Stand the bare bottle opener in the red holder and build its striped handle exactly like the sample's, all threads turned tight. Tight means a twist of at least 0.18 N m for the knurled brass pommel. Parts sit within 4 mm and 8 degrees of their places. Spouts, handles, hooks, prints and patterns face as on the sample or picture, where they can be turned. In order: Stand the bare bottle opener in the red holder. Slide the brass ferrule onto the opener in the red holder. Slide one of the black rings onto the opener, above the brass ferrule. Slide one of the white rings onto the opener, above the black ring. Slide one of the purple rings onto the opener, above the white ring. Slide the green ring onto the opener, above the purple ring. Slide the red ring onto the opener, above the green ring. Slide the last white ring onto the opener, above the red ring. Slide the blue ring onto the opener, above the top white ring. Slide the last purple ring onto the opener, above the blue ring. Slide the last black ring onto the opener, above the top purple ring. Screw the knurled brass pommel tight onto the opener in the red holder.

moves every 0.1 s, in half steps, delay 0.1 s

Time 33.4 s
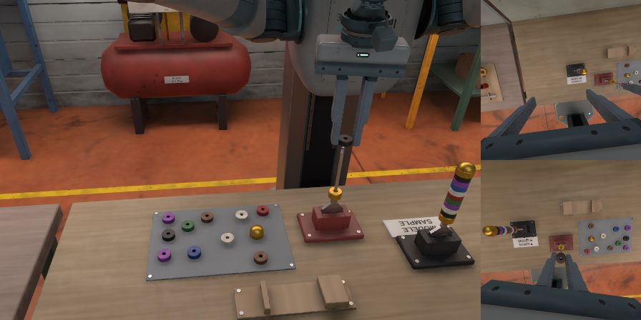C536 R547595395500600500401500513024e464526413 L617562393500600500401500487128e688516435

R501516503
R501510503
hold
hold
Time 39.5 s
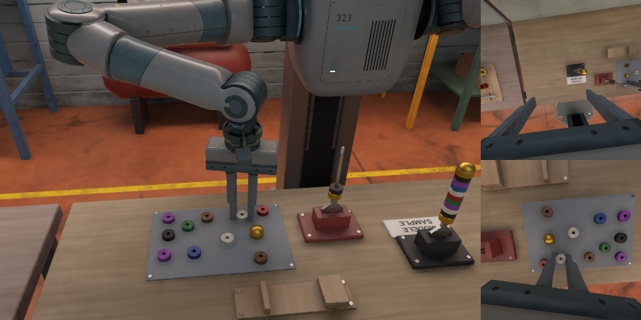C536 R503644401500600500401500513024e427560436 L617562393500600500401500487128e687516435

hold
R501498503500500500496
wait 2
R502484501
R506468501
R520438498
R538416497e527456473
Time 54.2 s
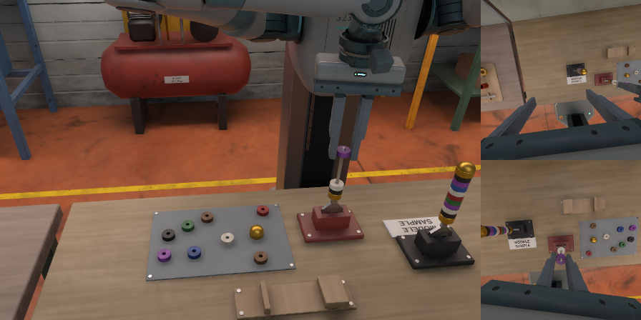C536 R547604395500600499401500513024e464530411 L617562393500600500401500487128e687516435

R499576502501500498510
R499546502
hold
hold
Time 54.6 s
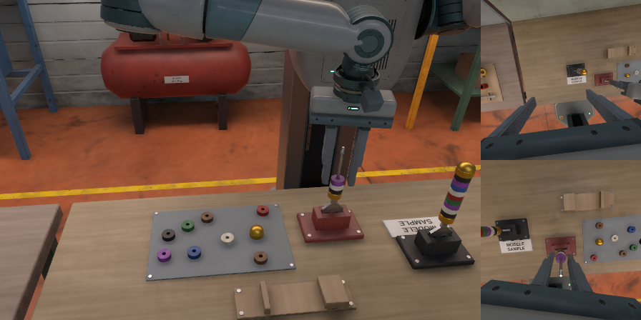C536 R547616395500600500401500513034e464537408 L617562393500600500401500487128e687516435

hold
R501498503
hold
hold
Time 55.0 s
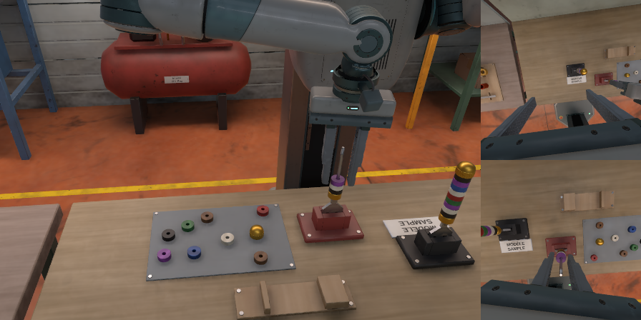C536 R547616395500600500401500513034e464537408 L617562393500600500401500487128e687516435

R501482503
R501460503
R502424501
R500396500e505448519
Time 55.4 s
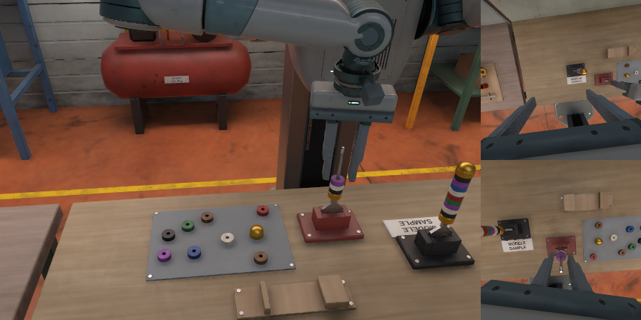C536 R547612395501600500401501513034e463536409 L617562393500600500401500487128e687516435

R497376501e504436526
R488378503
R455434502
R419500502
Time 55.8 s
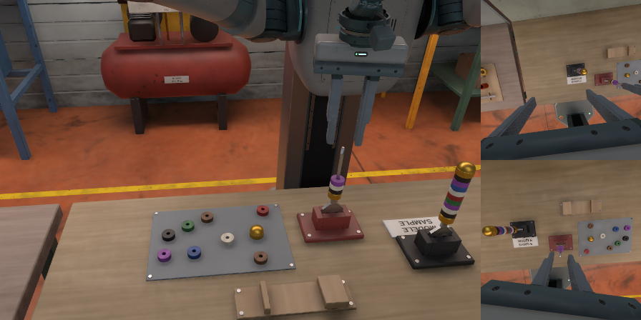C536 R546592395501600500401501513034e463526413 L617562393500600500401500487128e687516435

R393554500e411554540
R384572500e406564546
R386574501e410564553
R388574502
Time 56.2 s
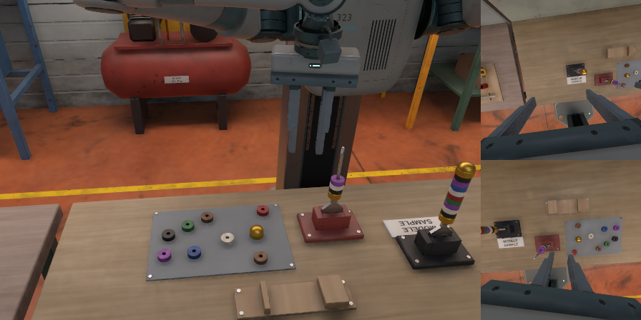C536 R528600395501600500401501513034e449533420 L617562393500600500401500487128e688516435

R389574500
R387574499
R387574499
R389574500e433556574
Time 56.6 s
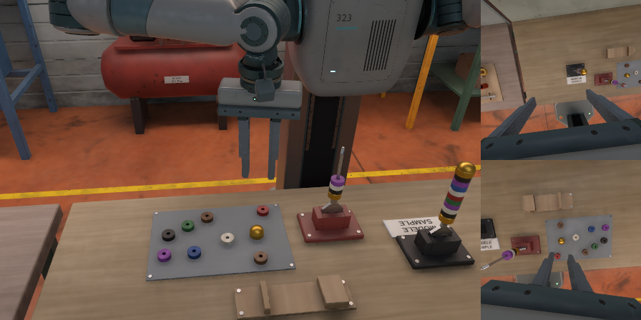C536 R508613395501600500401501513034e433545432 L617562393500600500401500487128e687516435

R389574500
R389574500
R393576500
R403576502
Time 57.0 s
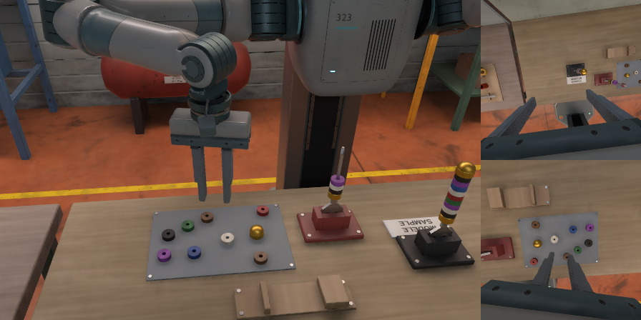C536 R488627394501600500401501513034e422556446 L617562393500600500401500487128e688516435

R432566501
R462552501
R487530501
hold
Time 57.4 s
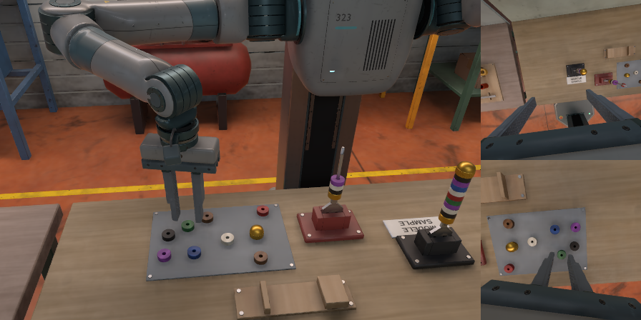C536 R477639394501600500401501513034e417563455 L617562393500600500401500487128e688516435

hold
R501498503
hold
R501500503
R501510503
R501522503
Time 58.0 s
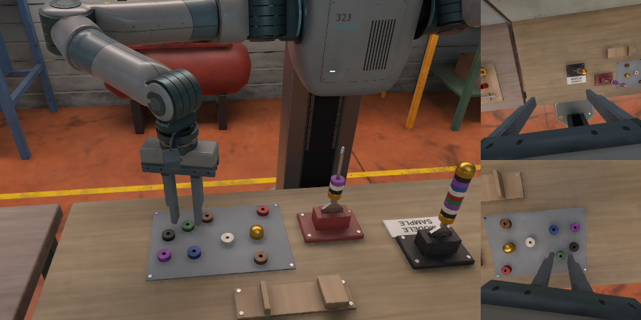C536 R476640394500600500401500513034e417563455 L617562393500600500401500487128e688516435

R502522501
R502516501
hold
hold
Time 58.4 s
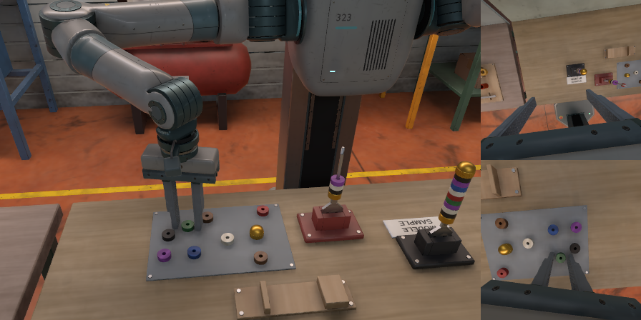C536 R476643394500600500401500513034e417564454 L617562393500600500401500487128e688516435

hold
R502498501499500502486
hold
hold
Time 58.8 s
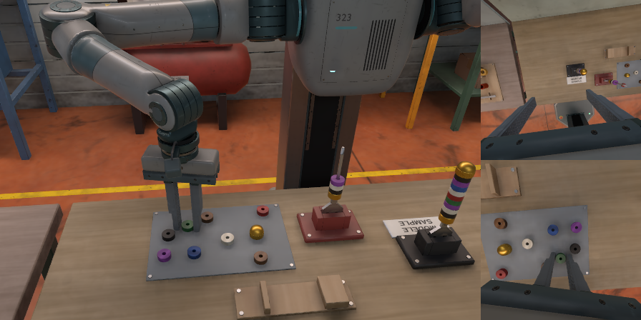C536 R476644394500600500401500513024e417564454 L617562393500600500401500487128e688516435

R501498503500500500500
hold
R501498503500500500496
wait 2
R504482502
R512464503
R536436502e512476477
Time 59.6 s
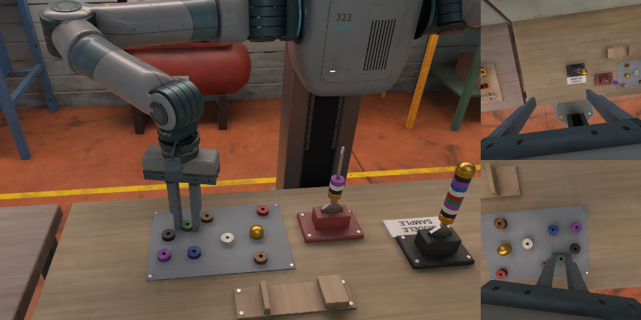C536 R476643394500600500401500513024e417564454 L617562393500600500401500487128e688516435

R562420503e522460459
R588412503
R601414504
R607416505
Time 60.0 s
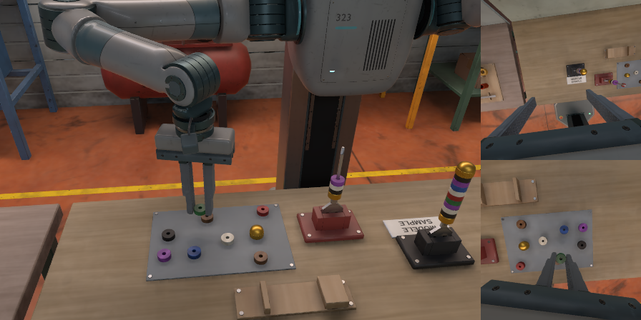C536 R485631394500600499401500513024e420558449 L617562393500600500401500487128e688516435

R609418504
R609418504e563440425
R609418504e570434428
R609416504e575432432
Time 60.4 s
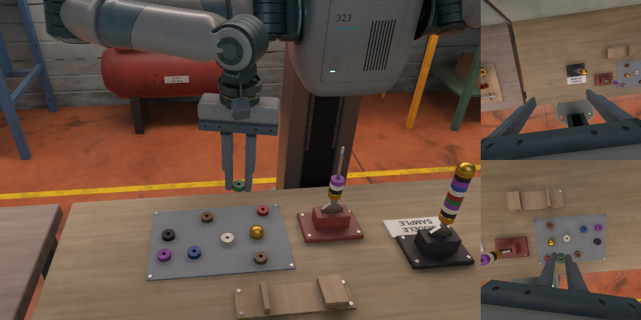C536 R504617395499600500401499513024e430549435 L617562393500600500401500487128e687516435

R609418504e580434436
R609418504e584434441
R609422504e589436445
R613436505e595442445
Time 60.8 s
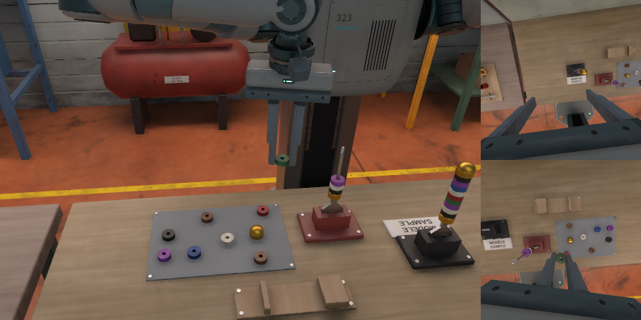C536 R523603395499600500401499513024e444537424 L617562393500600500401500487128e687516435

R613456505e599452447
R596478504
R571494502
R538502503
